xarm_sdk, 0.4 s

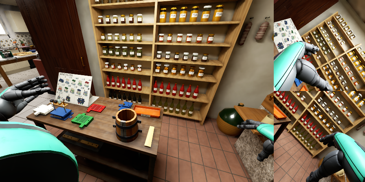R 551 -174 1116, 37 14 -92, 77 50 39, 96, tips 15 -12 123, 21 106 124, 4 106 125, -13 107 122, -28 104 102. L 198 520 1330, 96 -25 13, -25 -97 -2, 96, tips 15 12 123, 21 -106 124, 4 -106 125, -13 -107 122, -28 -104 102. Base. Head 33 29. Camera 80 49 1497, 74 47 -49, 54 -84 0
right.set_servo_cartesian([551.2, -173.7, 1116.3, 157.0, 4.6, 121.1])
right.set_gripper_position(850)
right.move_thumb(15.1, -12.1, 123.1)
right.move_index(21.1, 105.7, 124.2)
right.move_middle(4.0, 106.3, 125.3)
right.move_ring(-12.5, 106.7, 121.6)
right.move_little(-28.1, 104.4, 102.2)
left.set_servo_cartesian([198.4, 520.4, 1329.7, -9.4, -82.3, 174.6])
left.set_gripper_position(850)
left.move_thumb(15.0, 12.0, 123.1)
left.move_index(21.1, -105.6, 124.2)
left.move_middle(4.0, -106.2, 125.3)
left.move_ring(-12.6, -106.9, 121.5)
left.move_little(-28.1, -104.4, 102.2)
base.move(0.0, 0.0, 0.0)
head.move(32.5, 28.8)

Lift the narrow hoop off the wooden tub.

right.set_servo_cartesian([546.2, -169.0, 1115.0, 158.6, 0.1, 120.4])
right.move_thumb(14.9, -12.0, 123.1)
left.set_servo_cartesian([198.3, 520.4, 1329.7, -9.4, -82.4, 174.6])
